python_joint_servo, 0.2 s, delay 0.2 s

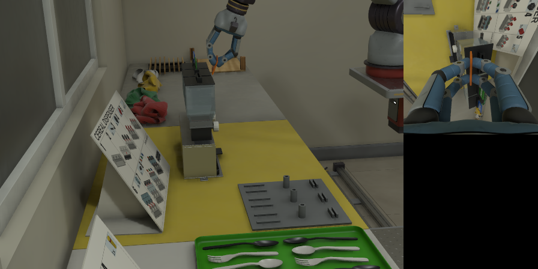R joints -25 31 96 -25 39 44, 836 213 356, 37 -12 -92, 93 0 37, 0, tips 19 -6 146, 18 8 146, -18 6 146, -18 -7 146. Torso joints 517. Base. Camera 976 1718 649, -5 -94 -33, -100 7 -4
arm.servo_j([-0.437, 0.540, 1.674, -0.440, 0.680, 0.769])
arm.gripper.move(0.000)
arm.move_thumb(0.019, -0.006, 0.146)
arm.move_index(0.018, 0.008, 0.146)
arm.move_middle(-0.018, 0.006, 0.146)
arm.move_ring(-0.018, -0.007, 0.146)
torso.move(0.517)
base.move(0.000, 0.000, 0.000)

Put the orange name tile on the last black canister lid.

arm.servo_j([-0.392, 0.574, 1.627, -0.525, 0.639, 0.800])
arm.move_thumb(0.019, 0.016, 0.133)
arm.move_index(0.018, -0.023, 0.126)
arm.move_middle(-0.018, -0.025, 0.126)
arm.move_ring(-0.018, 0.023, 0.127)
